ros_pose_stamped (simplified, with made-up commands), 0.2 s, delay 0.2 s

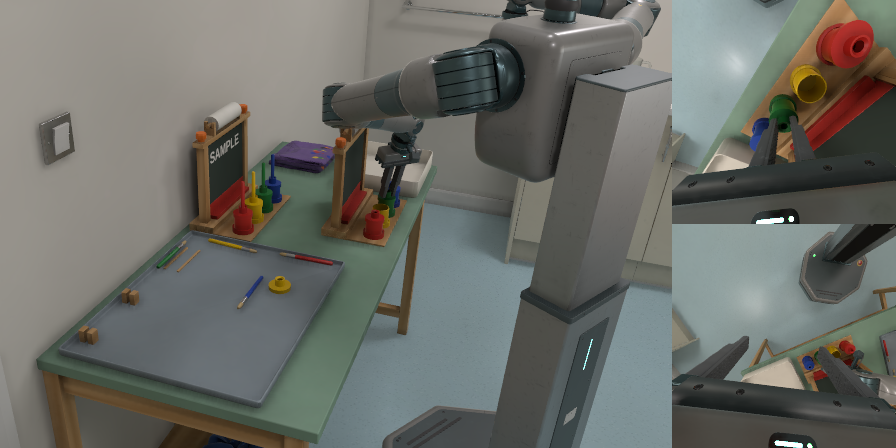R 422 -385 1190, 1 0 -100, 0 100 0, 128. L 605 -148 843, 26 -5 -96, 20 98 0, 22. Base. Camera -676 1199 1671, 66 -59 -46, -64 -76 6
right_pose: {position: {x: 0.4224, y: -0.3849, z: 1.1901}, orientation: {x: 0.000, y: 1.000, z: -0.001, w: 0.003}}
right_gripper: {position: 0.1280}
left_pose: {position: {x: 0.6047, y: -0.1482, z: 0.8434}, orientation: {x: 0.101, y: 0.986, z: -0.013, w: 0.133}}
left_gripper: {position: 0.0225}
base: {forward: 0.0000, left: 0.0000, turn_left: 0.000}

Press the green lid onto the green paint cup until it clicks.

right_pose: {position: {x: 0.4227, y: -0.3848, z: 1.1899}, orientation: {x: 0.000, y: 1.000, z: -0.001, w: 0.002}}
left_pose: {position: {x: 0.6042, y: -0.1476, z: 0.8229}, orientation: {x: 0.101, y: 0.986, z: -0.014, w: 0.132}}
left_gripper: {position: 0.0000}
